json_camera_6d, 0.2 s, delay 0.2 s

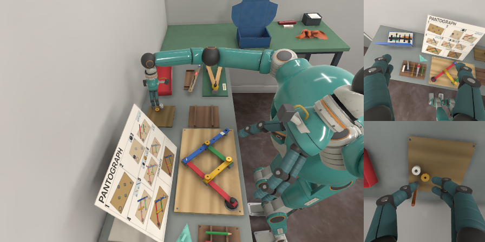R -138 -107 1207, 7 74 67, 6 66 -74, 30, tips 0 -24 146, 12 23 147, -12 23 147. L 144 79 453, -63 56 53, -6 -72 69, 126, tips 0 75 145, 12 -74 147, -12 -74 147. Base. Camera 809, -6 -73 -68
{"right": {"position": [-0.138, -0.107, 1.207], "rotation": [0.996, -0.090, -0.002, 0.058, 0.665, -0.745], "gripper": 0.030, "thumb": [0.000, -0.024, 0.146], "index": [0.012, 0.023, 0.147], "middle": [-0.012, 0.023, 0.147]}, "left": {"position": [0.144, 0.079, 0.453], "rotation": [-0.774, -0.408, -0.485, -0.056, -0.718, 0.693], "gripper": 0.126, "thumb": [0.000, 0.075, 0.145], "index": [0.012, -0.074, 0.147], "middle": [-0.012, -0.074, 0.147]}, "base": [0.000, 0.000, 0.000]}

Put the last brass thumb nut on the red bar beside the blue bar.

{"right": {"position": [-0.139, -0.103, 1.209], "rotation": [0.992, -0.124, 0.036, 0.109, 0.660, -0.743], "gripper": 0.030, "thumb": [0.000, -0.024, 0.146], "index": [0.012, 0.022, 0.147], "middle": [-0.012, 0.023, 0.147]}, "left": {"position": [0.144, 0.079, 0.453], "rotation": [-0.774, -0.408, -0.485, -0.056, -0.719, 0.693], "gripper": 0.126, "thumb": [0.000, 0.075, 0.145], "index": [0.012, -0.074, 0.147], "middle": [-0.012, -0.074, 0.147]}, "base": [0.000, 0.000, 0.000]}
